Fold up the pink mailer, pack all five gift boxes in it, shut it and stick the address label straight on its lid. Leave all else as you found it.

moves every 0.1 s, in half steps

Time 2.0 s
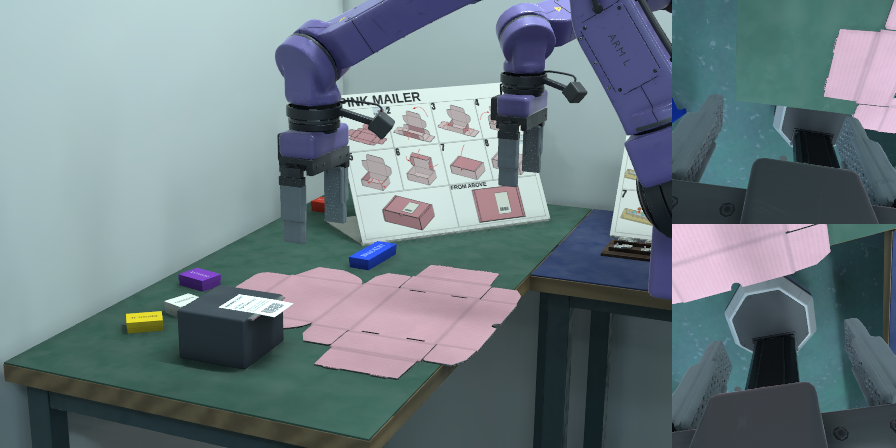C516 R570603670500600500549500587094e641531710 L491600592500600500549500587094e561511558

hold
R500494500 L500494500
R500480500e500482500 L500480500e500482500
R500462500e500464500 L500462500e500464500
R500450500e500448500 L500450500e500448500
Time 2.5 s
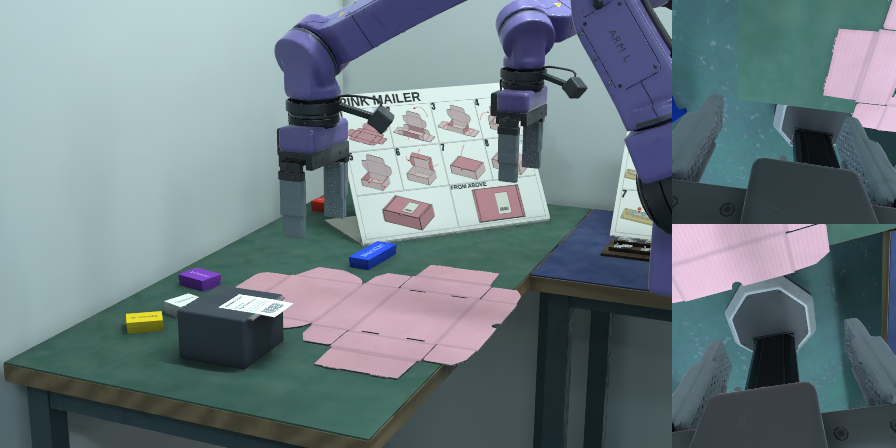C516 R570600670500600500549500587094e642529710 L491597592500600500549500587094e561509558

R502450499e498446501 L502450499e498446501
R502462499e498458501 L502462499e498458501
L500478500
R500492500
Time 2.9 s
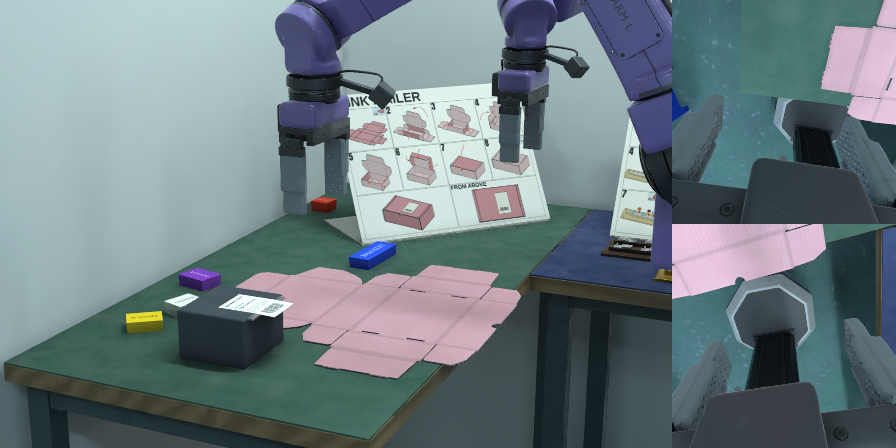C516 R570593670500600500549500587094e641521710 L491590592500600500549500587094e561502558

hold
hold
hold
hold
B503500493
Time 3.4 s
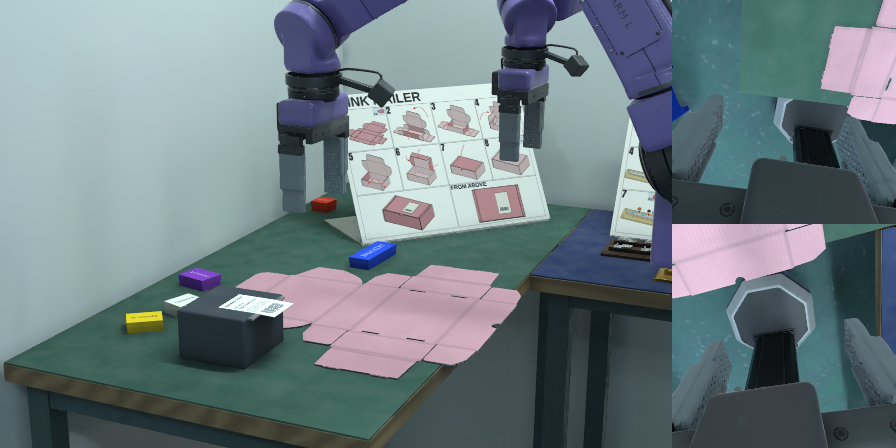C516 R570593670500600500549500587094e642521710 L491590592500600500549500587094e561502558

B511500480
B520499462
L496502509 B527499448
R496504509 B533498437
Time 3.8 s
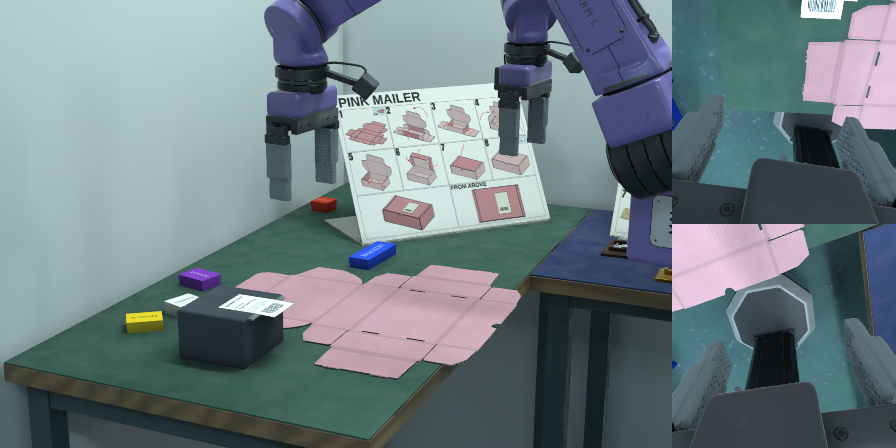C516 R572592677500600500555500583094e647521713 L487590605500600501555500583094e552502570

B536498431
R503500503 L501500504 B537498429
B535498434
B531498441
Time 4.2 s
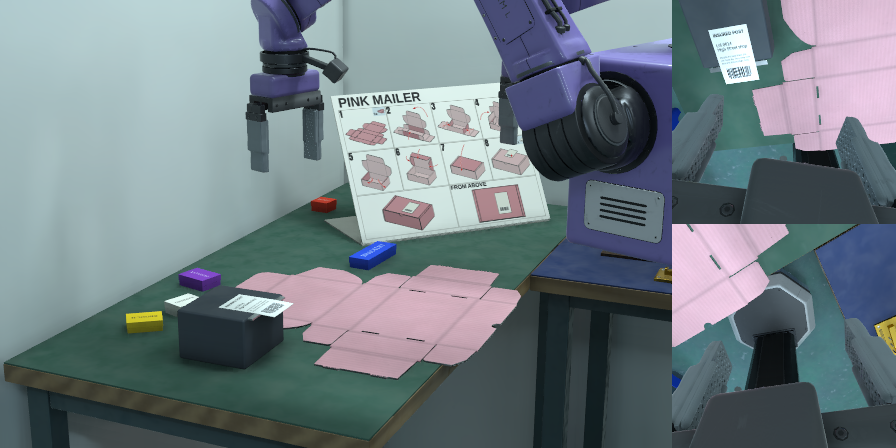C516 R578593701500600500572500569094e659521718 L480590649500600500572500569094e537502596

B525499453
B517499469
R500498494 L502498493 B508500486
R498496492 L501498489 B504500504
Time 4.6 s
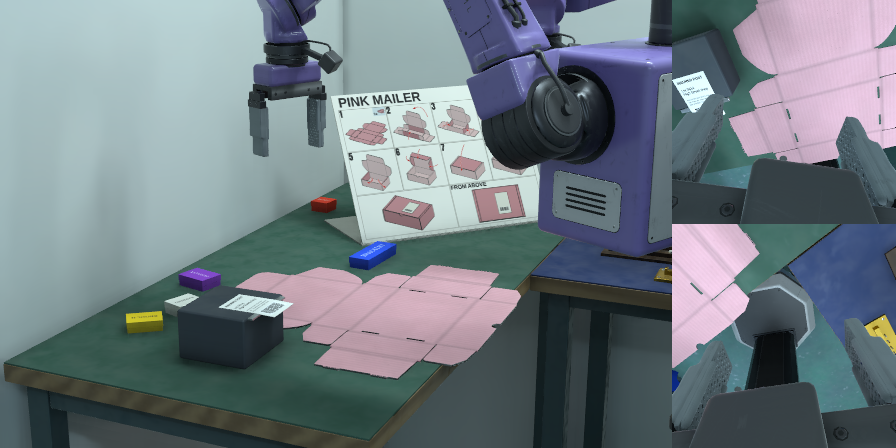C516 R583593711500600499579500562094e665521719 L481590670500600499579500562094e532502611

L501496487 B506500521
B511500537
R492502502 B516500551
L492504502 B520501562
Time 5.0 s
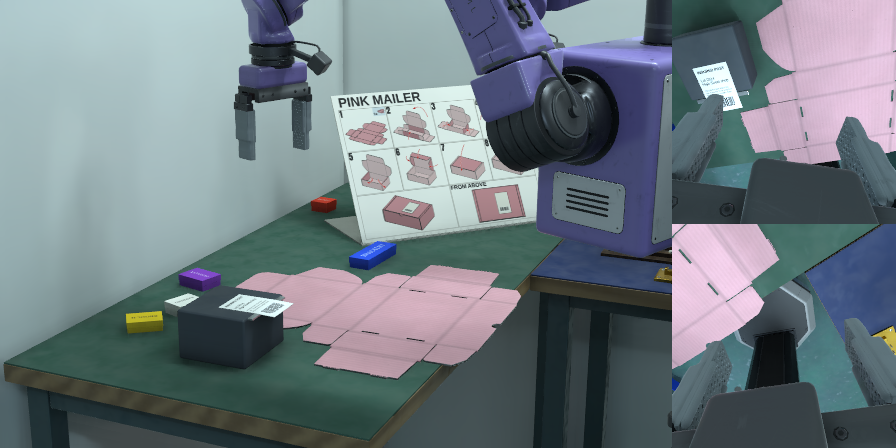C516 R572593709500600500573500569094e652521726 L474590658500600500573500569094e529501606

B523501571
B524501575
R500498494 B524501574
L501500496 B522501572
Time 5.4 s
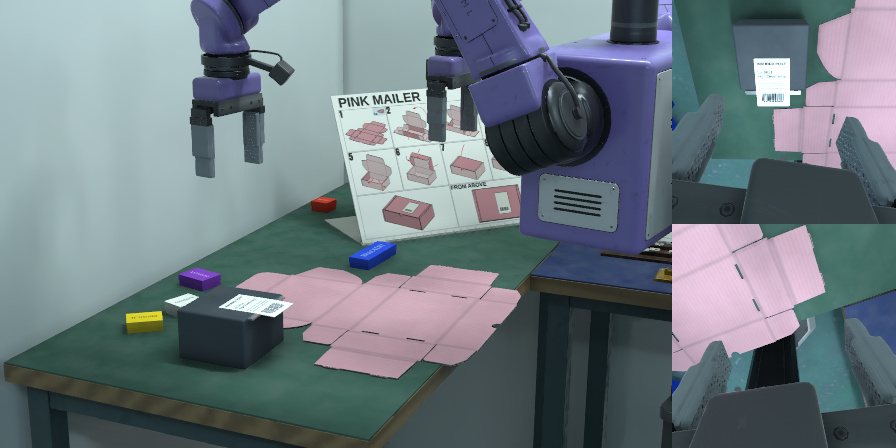C516 R545593705500600500557500582094e620521738 L459590634500600500557500582094e525501594

B520501565
B517501554
L502498501 B513501540
R504498501 B508500525
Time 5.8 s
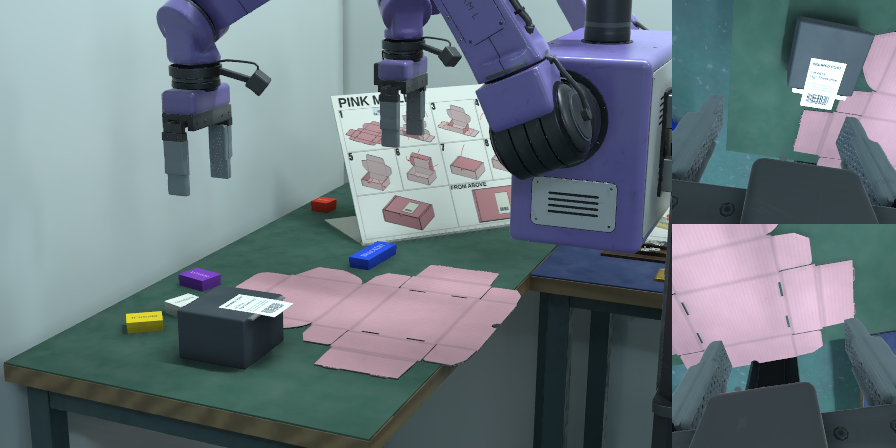C516 R525593697501600500543500590094e594521742 L452590614500600500543500590094e524501585

L503496503
R507498502 L504496505
L504498505
hold
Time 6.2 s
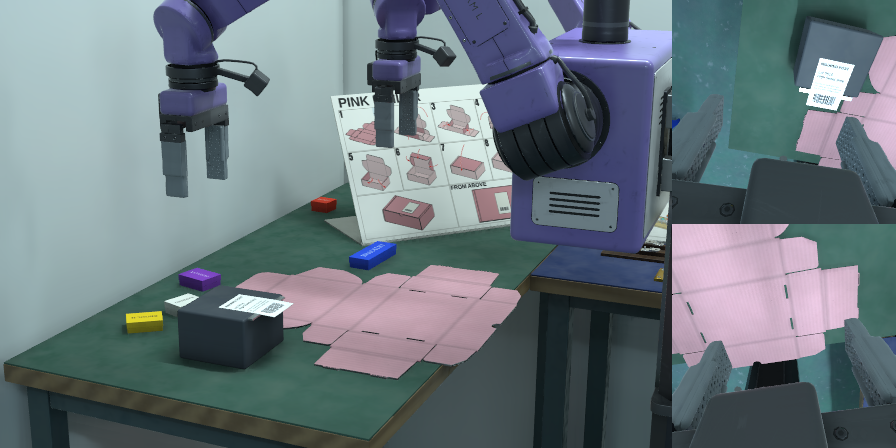C516 R524593696500600500541500591094e592521742 L452590612500600500541500591094e524502584

hold
hold
hold
hold
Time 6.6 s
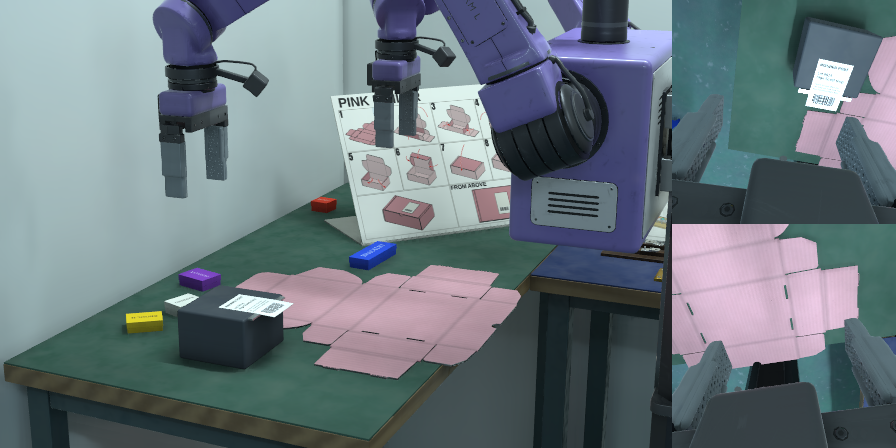C516 R524593696500600500541500591094e592521742 L452590612500600500541500591094e524502585

hold
L502504501500502500500
L506518509499506496500
L518540520496516493500e477514498
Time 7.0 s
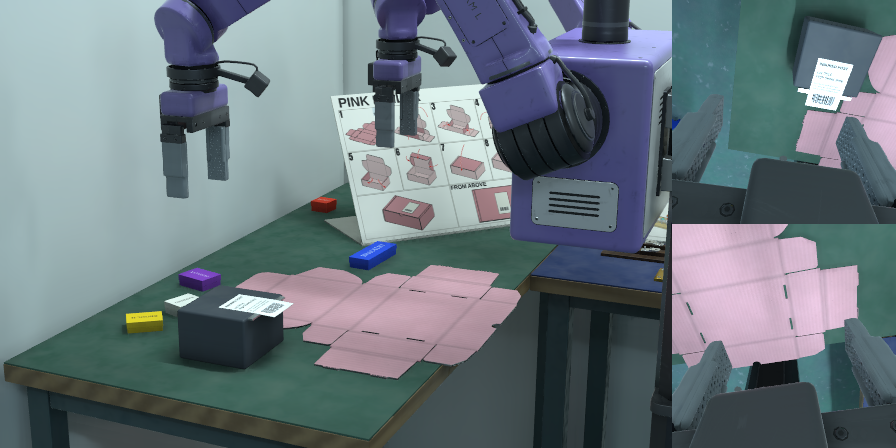C516 R524593696500600500541500591094e592521742 L452591613500600500542500591094e524502585

L532566535492526488500e460524496
L547592549491538484500e444536492
L561610564493550481500e431548492
L575620579499560480500e422562488
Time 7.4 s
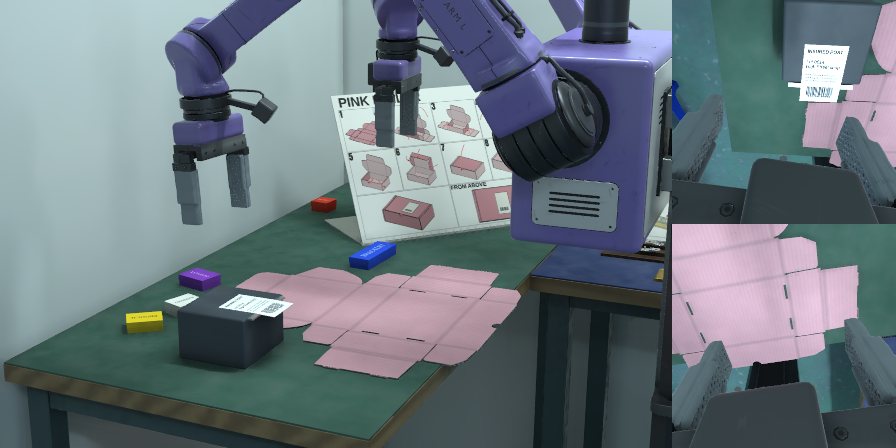C516 R524593696500600500541500591094e592521742 L459604620508600494559500581094e516507584

L585620591503566481500e417574483
L592610603512570484500e413586478
L593594614522570490500e415596471
L589574621532568495500e422604463
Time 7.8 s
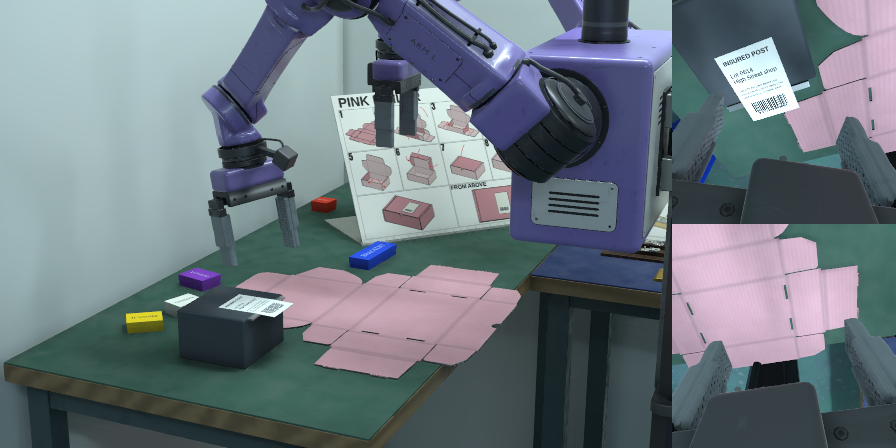C516 R524593696500600500541500591094e592521742 L473623636516599493585490553094e502520582

L578550626542562501500e431610459
L559524625548552508500e442610454
L536500619553542512500e451612449
L514480606554532516500e463604448
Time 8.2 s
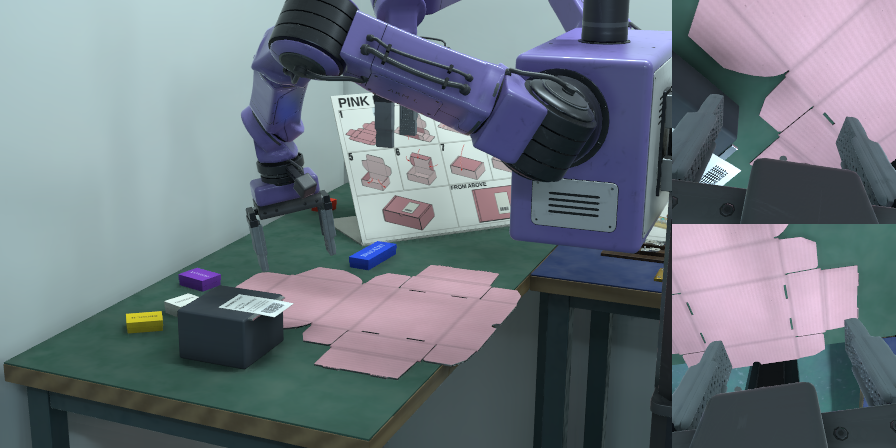C516 R524593696500600500541500591094e592521742 L485629656514598512597484519094e491538576

L493464589553522519500e473596447
L478456572547512520500e482584451
L469456554541506520500e490568455
L467460538534502518500e494558464
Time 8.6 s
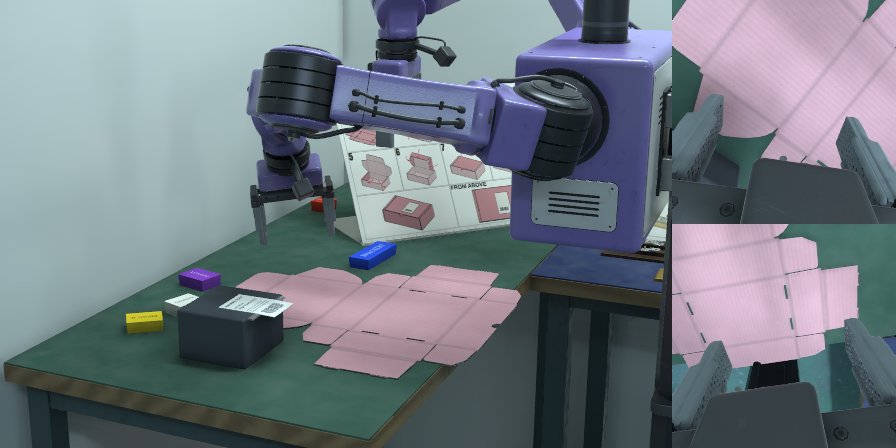C516 R524593696500600500541500591094e592521742 L483623669506593536599491506094e488552568

L471468524525500514500e498544469
L479478514517500508500
hold
hold
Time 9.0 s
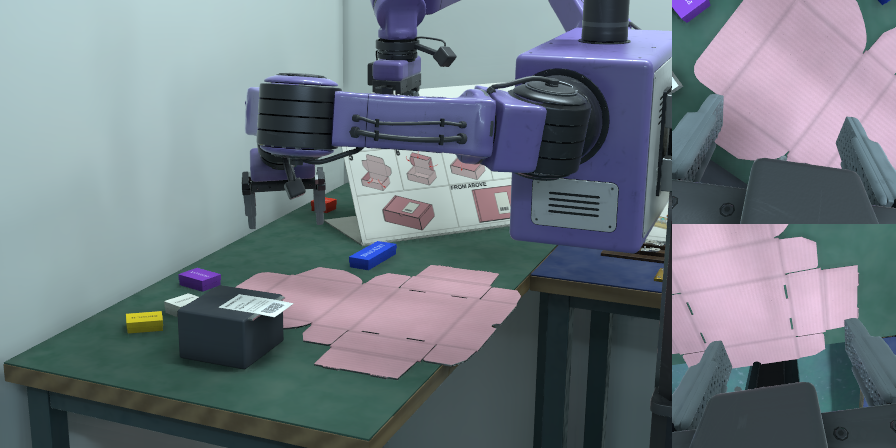C516 R524593696500600500541500591094e592521742 L479619672501588547600496505094e487557564

hold
hold
hold
R494500502501500502500
R483504505500500508500
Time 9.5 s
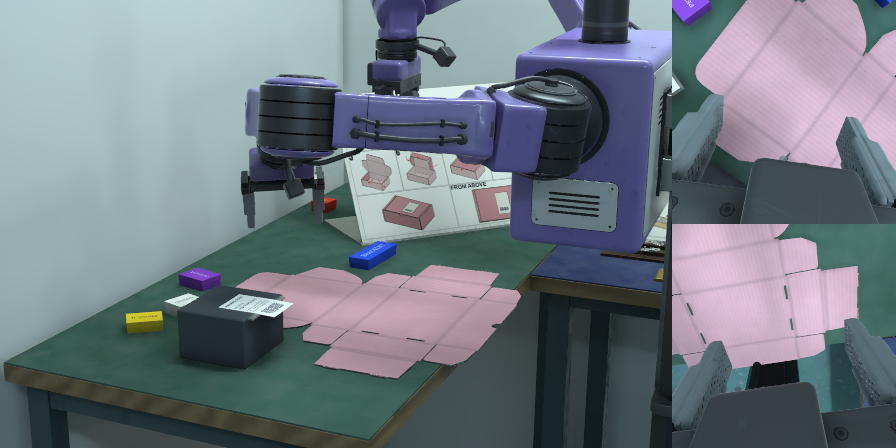C516 R523593696500600500541500591094e592521742 L478619672501588547600496505094e487558564

R463508508502500514500
R444510513502500524500
R420512518503500532500e484522511
R400512521501498543500e484532517
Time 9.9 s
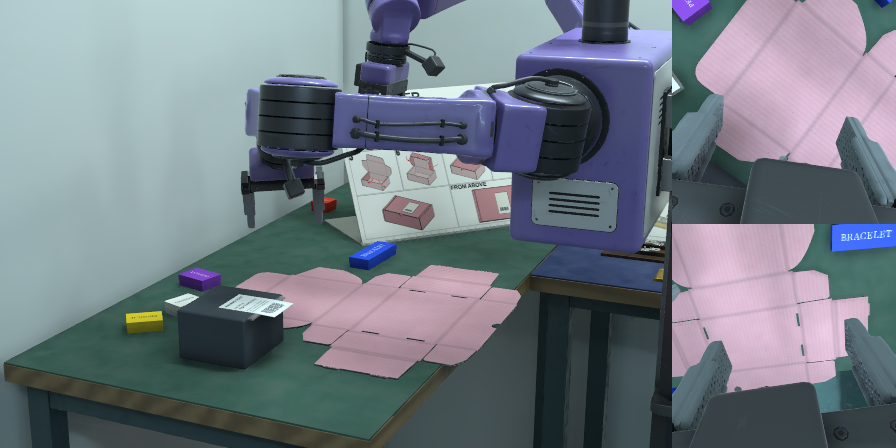C516 R514595699486599501541504591094e590523743 L479619672501588547600496505094e487558564

R380508522502498551500e481540520
R366504524499496558500e479542520
R353494523497494565500e479548520
R348486519495492572500e479552520
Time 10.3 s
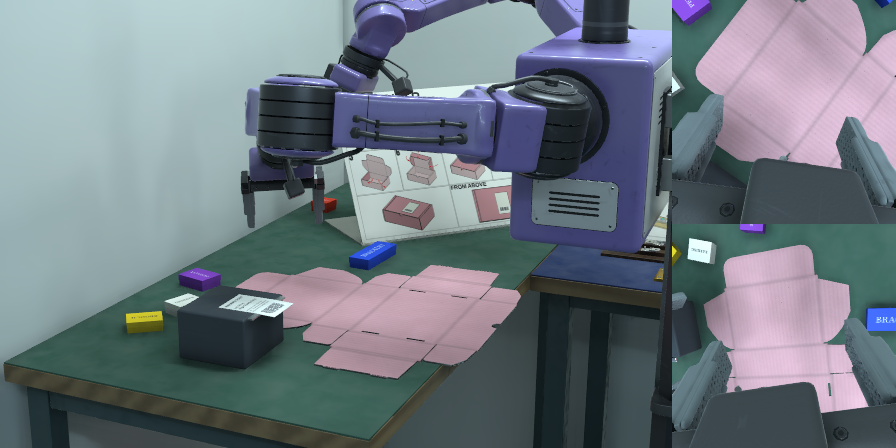C516 R492595703456590500535517592094e586529746 L478619672501588547600496505094e487558564

R344472513494488578500e479556520
R350460506491484581500
R360444495490478584500
R379432481487470582500e481560515
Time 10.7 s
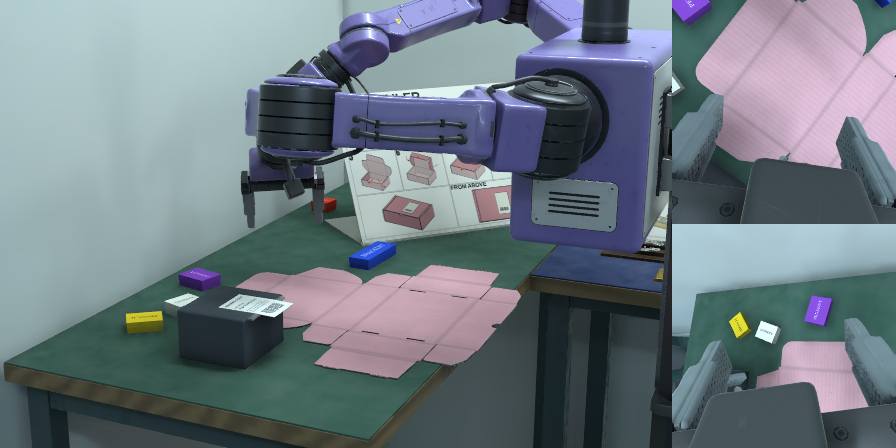C516 R470590704426567493519531593094e582538749 L478619672501588547600496505094e487558564

R399420463484462579500e482554511
R425414446485452573500e481548507
R455418425486442564500e480542503
R484432411491432550500e480538501
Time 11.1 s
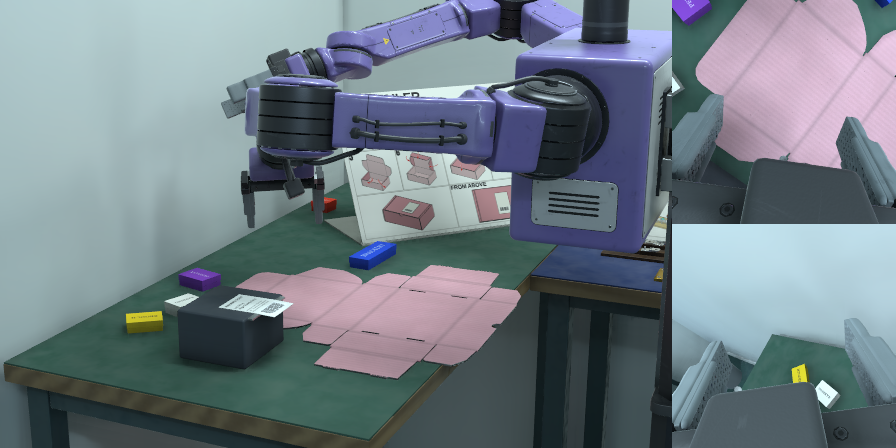C516 R455575694410526465477539589094e579545750 L478619672501588547600496505094e487558564

R513460403497426534500e479532498
R535494408506422515500e478530496
R553530419518424497500e476530494
R563562441530428481500e475520490
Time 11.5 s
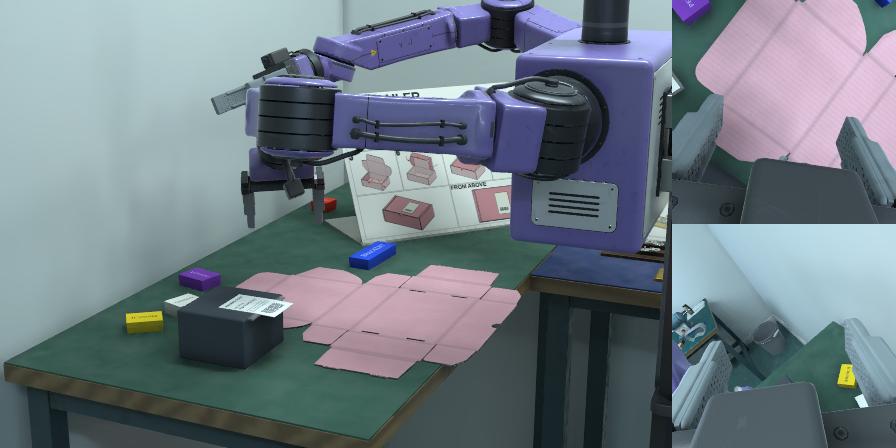C516 R460574680431521431439533572094e576550749 L478619672501588547600496505094e487558564

R566594469543436468500e474518488
R565616501555448458500e474514486
R558628532566462453500e471514485
R550630561574476451500e473512485
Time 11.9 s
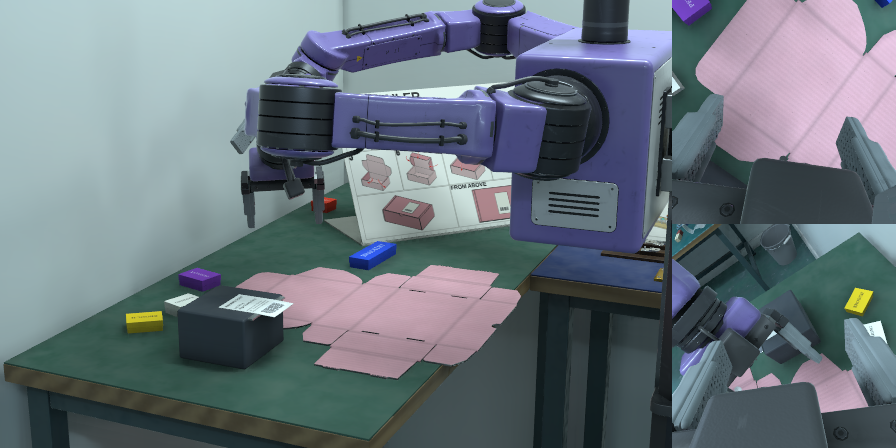C516 R469589678457550425426529561094e571552747 L478619672501588547600496505094e487558564

R542622586576486452500e472510483
R536610600577494456500e474508482
R530594610577500462500e472512483
R524578610574504467500e474510482
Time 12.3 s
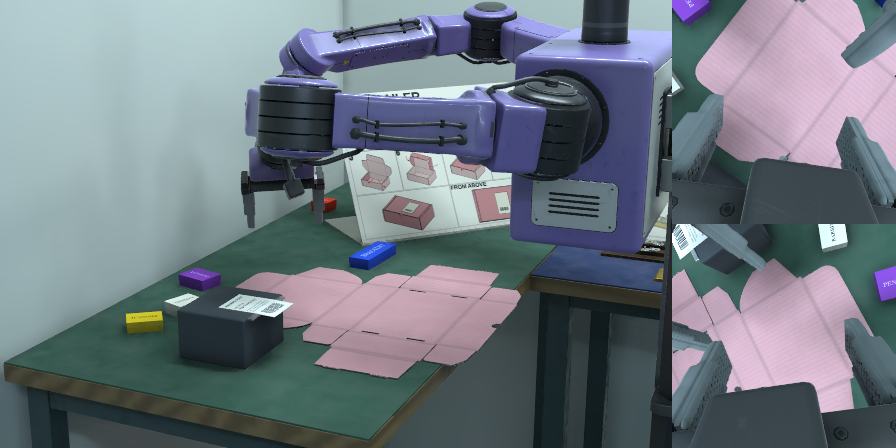C516 R476609695480587455429518568094e567554745 L478619672501588547600496505094e487558564

R519564607569506473500e477514484
R515548600563508479500e482514486
R512534588555508483500e484512488
R508522575546508487500e485514490
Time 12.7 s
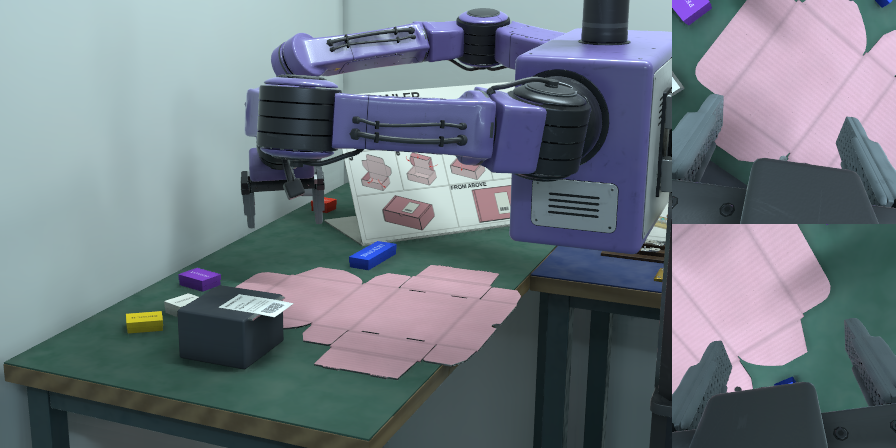C516 R478617710490599487433503574094e564557743 L478619672501588547600496505094e487558564

R506514559537506492500e487508491
R503508543528504495500e492508494
R503504526
hold
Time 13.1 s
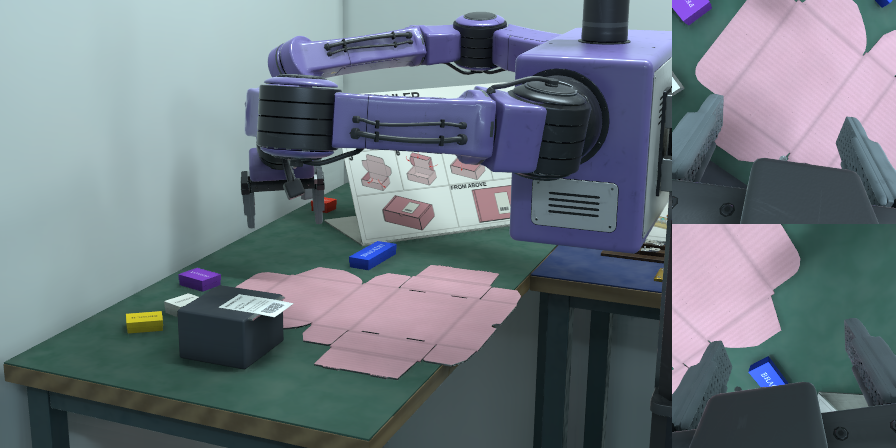C516 R479619717493600502435494575094e563558741 L478619672501588547600496505094e487558564

hold
R500500500502500499500
R500500500
hold
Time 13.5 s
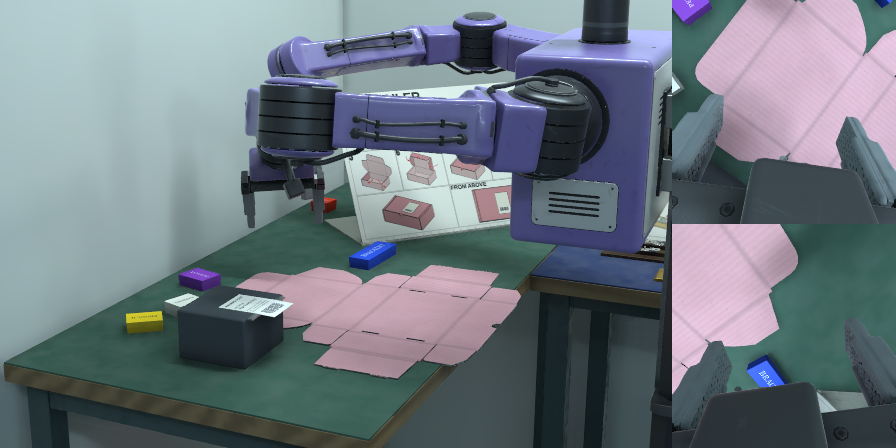C516 R479619717494600503435493575094e562558741 L478619672501588547600496505094e487558564

R500500500500500500460 L500500500500498500460
R489510497501494502460 L504512507500488500460
R475524492503486503460 L510526514502472499460
R462536490505480505460 L514538521501460498460
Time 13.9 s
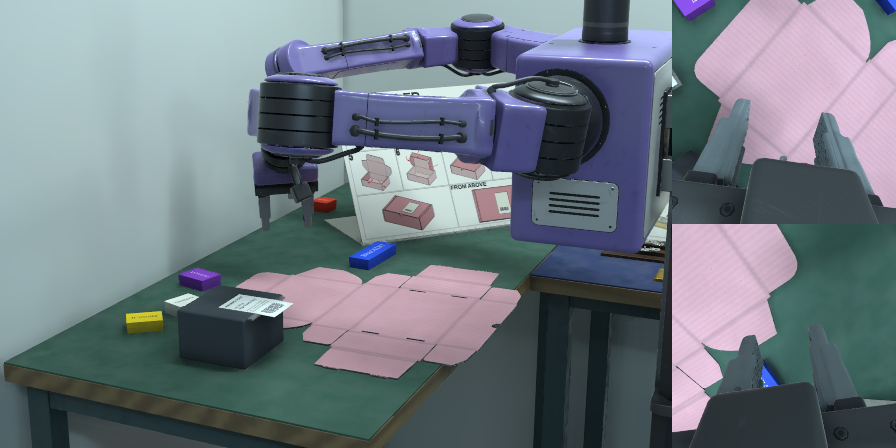C516 R477621717492600504432492573025e561559740 L479621673497588547599496514040e487557565

R456542489508476506460 L516544522503454497460
R453542488508474506500 L517544524503454495475e497498534
R455542485508474506500 L517546524503452497500e496506540
R455542485506474507500 L517546524503452497500
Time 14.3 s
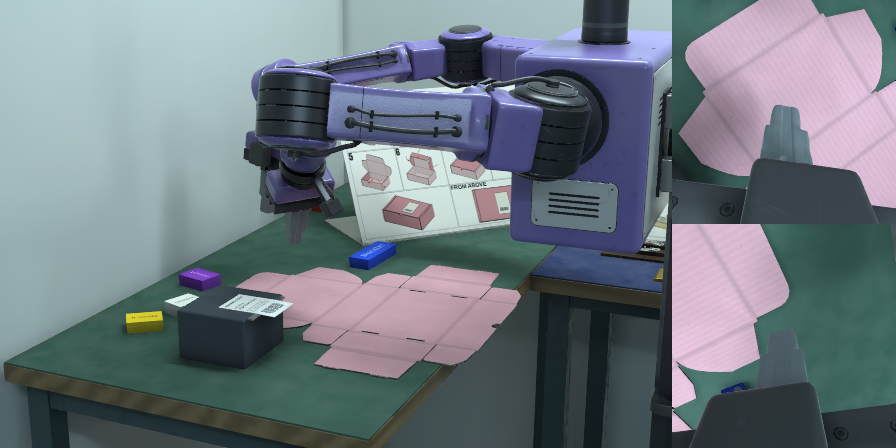C516 R469628715489599506422487562000e556563735 L482629677487588546592493539000e487557570

R455544487506474507500 L516546522503452497500
R453550488506476509500 L516546522503452497500
R455554487506476509500 L516544522503452495500
R457560487506478507500e474540459 L516546522503452495500
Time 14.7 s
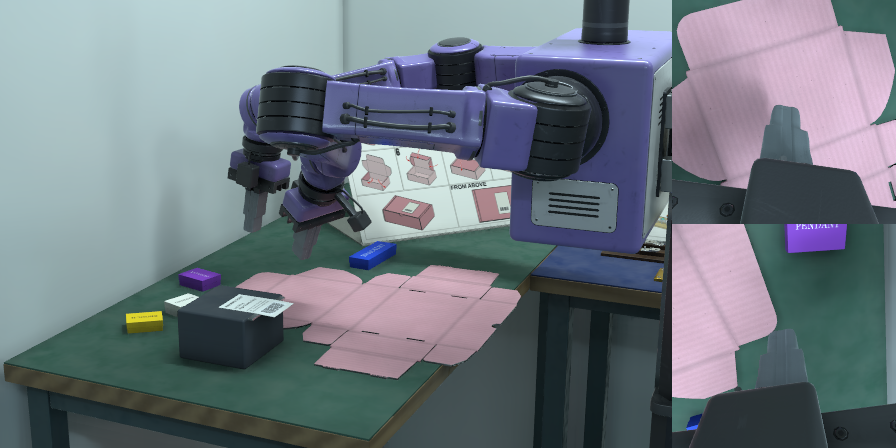C516 R462636713485598508415483550000e551568730 L484636681476587543578491562000e487558579

R464564489506480507500e477544463 L516546521503452497500
R473566491505484505500 L518550520503452497500
R484566496 L518552520503452497500e508536558
R493560498 L518558520503452497500
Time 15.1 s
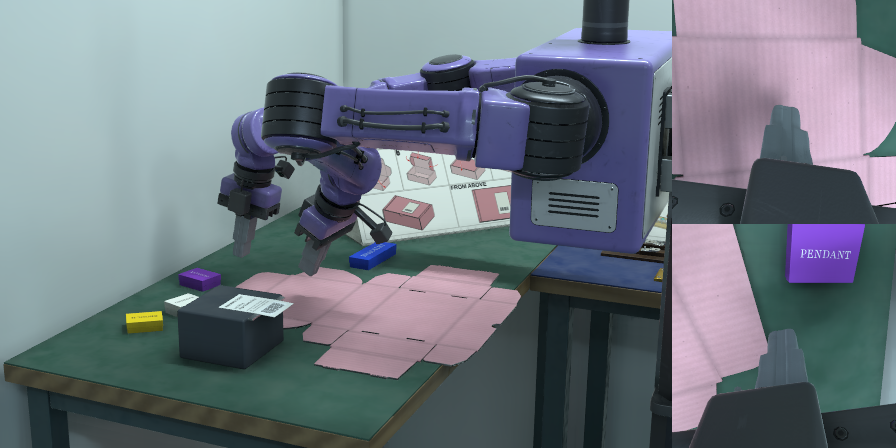C516 R458647712482598509412480542000e548574724 L487645684467587536558488581000e488562589

R499552498501498502500 L518564520503454497500
R502540499 L512564515503466497500
R502532499 L508560508
R500520500 L502542501
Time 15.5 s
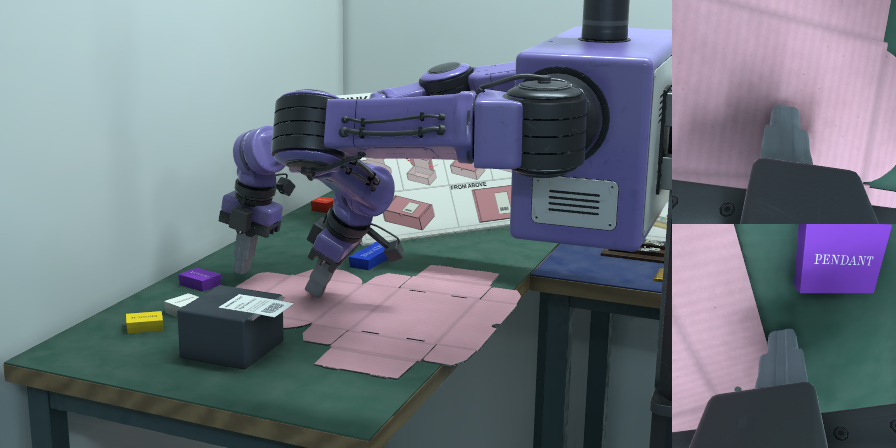C516 R458653711481598509411480542000e548578722 L489654687462587531542486590000e490568597

L502524499500498500500
hold
hold
hold
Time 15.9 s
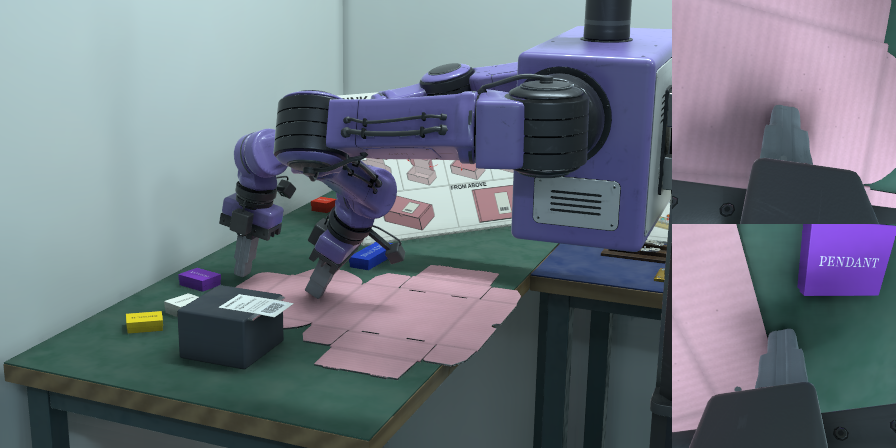C516 R458654711481598509411479542000e548578721 L489654687461587531542486590000e490569598

hold
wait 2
R495502504
hold
R495504504
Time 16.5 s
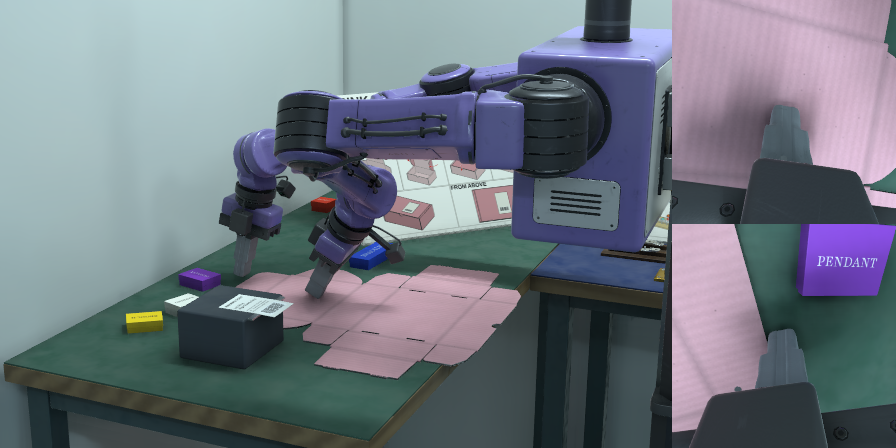C516 R458654711481598509412479542000e547578721 L489654687461587531542486590000e490569598

hold
hold
R499502502
hold
R499504502
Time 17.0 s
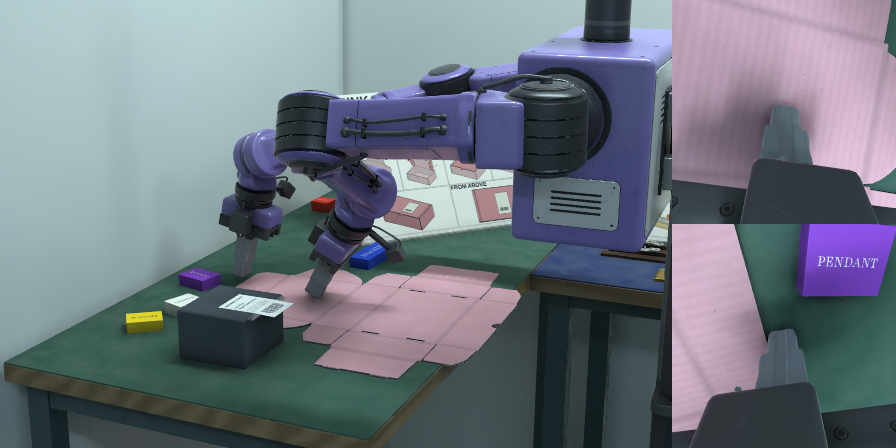C516 R458654711481598509412479542000e547578721 L489654687461587531542486590000e490569598

R501510502
R504516499
R504518499e505512505 L500522500
R504514499
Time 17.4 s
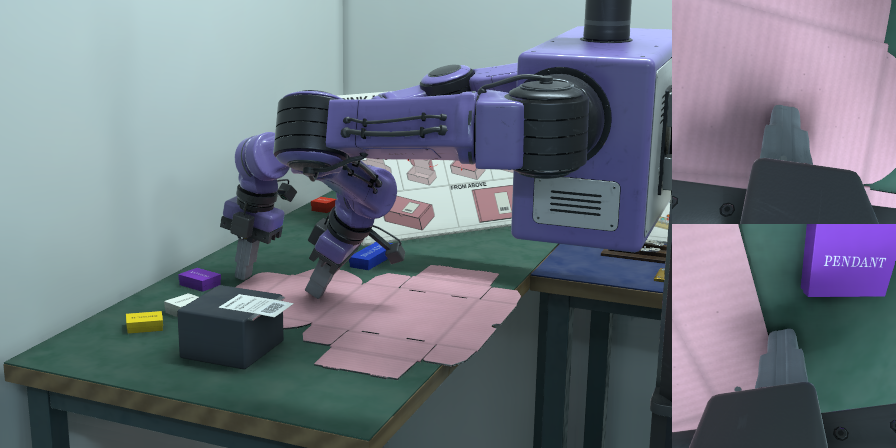C516 R458656711481598509412479542000e548579721 L489654687461587531542486590000e490569598

R504510499
R504508499
hold
hold
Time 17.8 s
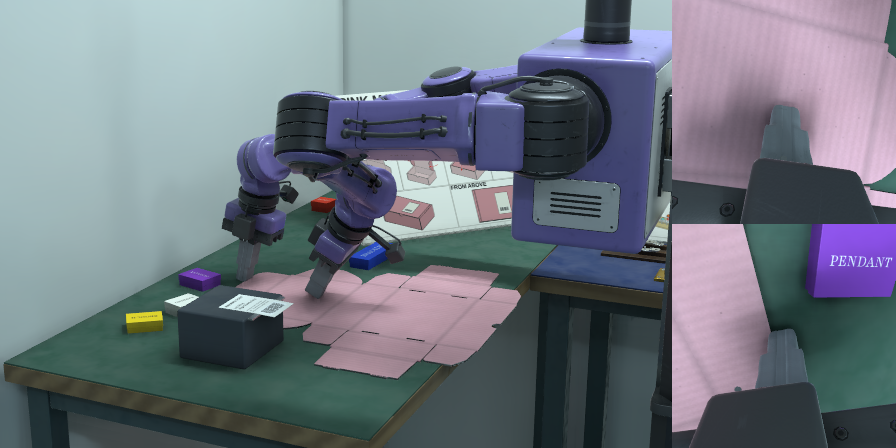C516 R459656711481598509412479542000e548580722 L489654687461587531542486590000e490569598

R502506499
R502504499
R502502499
R502496499
R502492499499500496500
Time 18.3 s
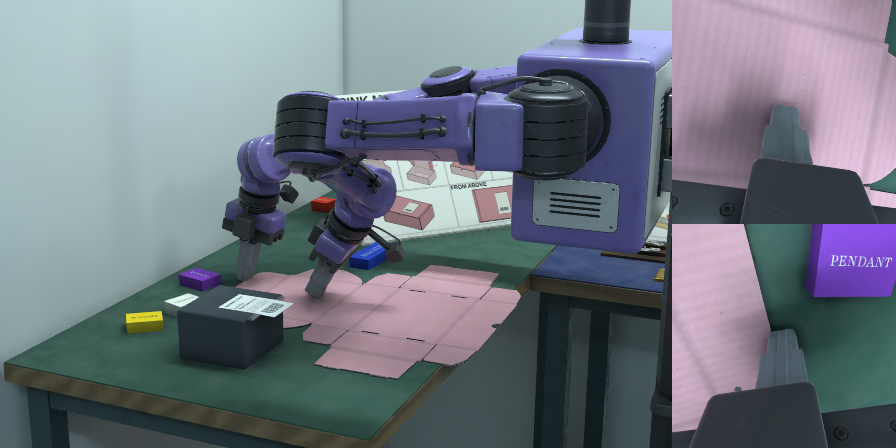C516 R459656711481598509412478541000e548579722 L489654687461587531542486590000e490569598

R504486499
R506482498496500495500
R506480498496500495500
R510478497496500493500
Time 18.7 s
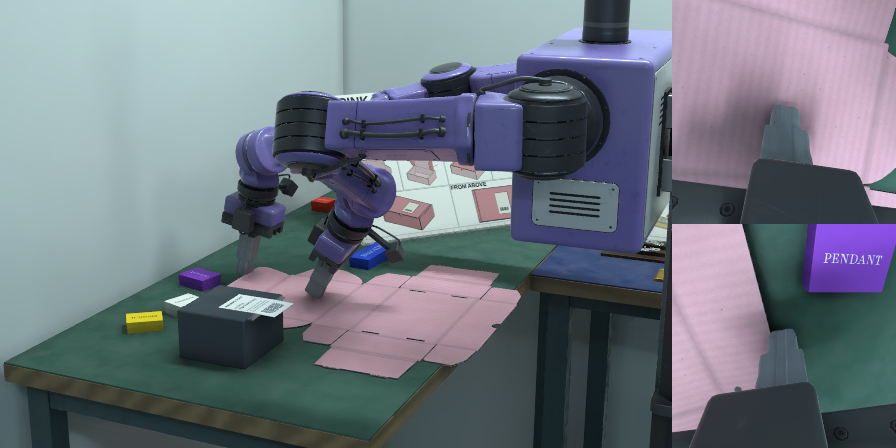C516 R459653711482598508411480542000e548578723 L489654687462587531542486590000e490569598

R513474494
R517470493496500493500
R521470492496500493500
R524470489495500491500
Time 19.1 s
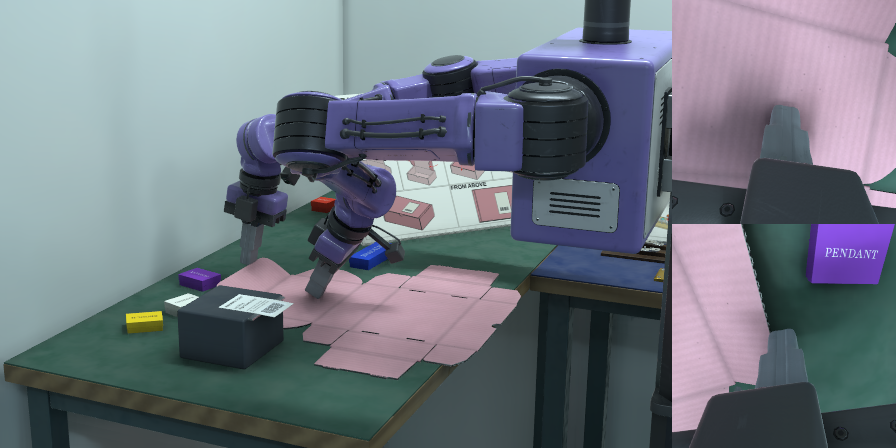C516 R461648710484599507411483542000e549575725 L489654687462587531542486590000e490569598

R530472488495500491500e507488519
R533480485497500488500e513492517
R539488483495500489500
R542498480495500489500
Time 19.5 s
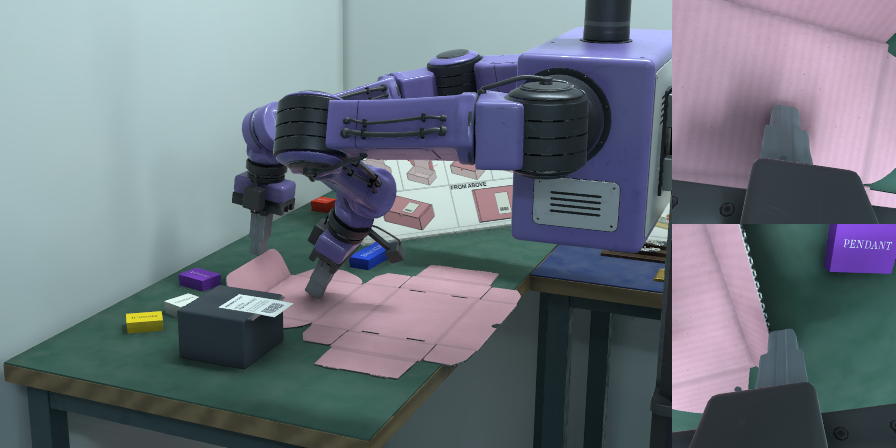C516 R466643707489599505410487543000e551573728 L489654687461587531542486590000e490569598

R546506479494498487500
R546516479490498480500
R546524479486498471500
R542532480484500465500
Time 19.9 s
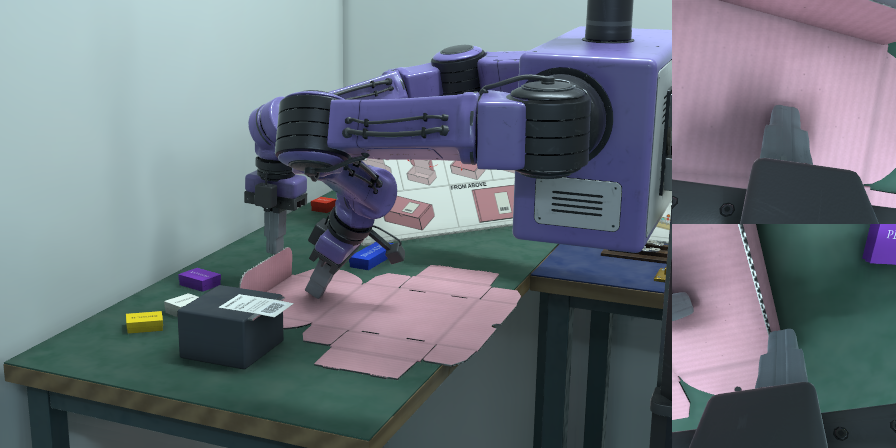C516 R474642704498600501410498543000e552572730 L489654687461587531542486590000e490569598

R539538483484500465500
R531540485485500467500
R528530488486500471500
R522528490487498475500
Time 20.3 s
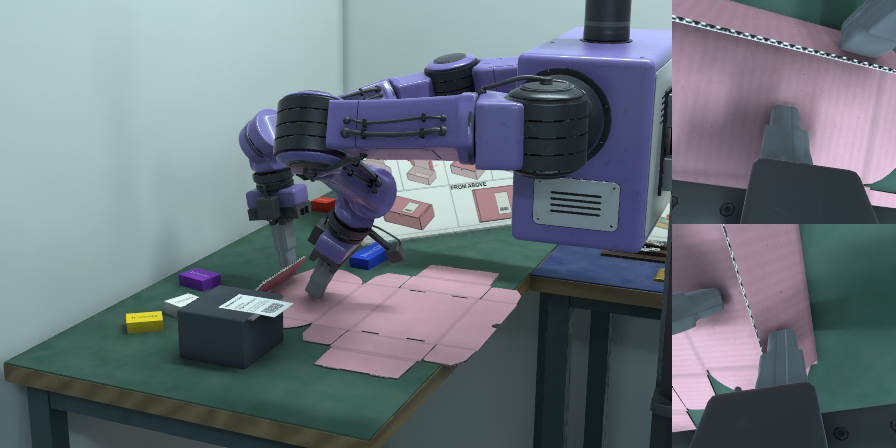C516 R479647701516598493411518542000e550574726 L489654687461587531542486590000e490569598

R517524493490498480500
hold
R498502501499500498500e499508498
R482476509506500515500
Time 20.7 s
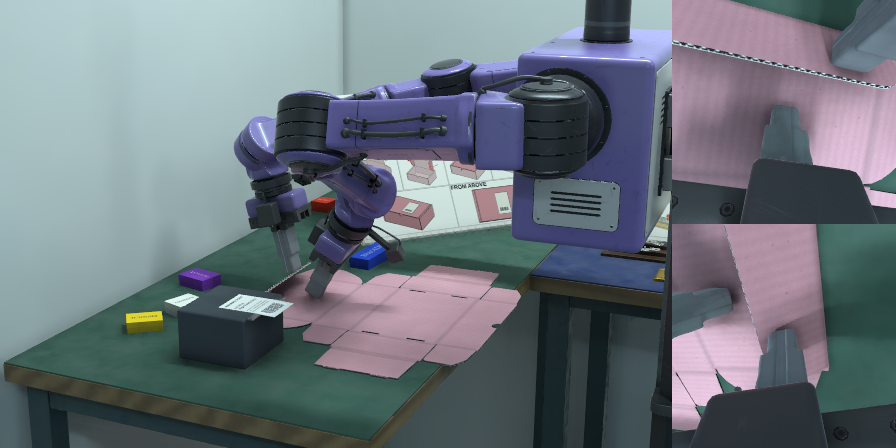C516 R480649701522597490412524541000e548576723 L489654687461587531542486590000e490569598

R470452519514504527500 L500514500
R469442531518514535500 L500496500
R481448543517526531500 L499480496
R497464551512536522500 L492464488496500495500e493476483
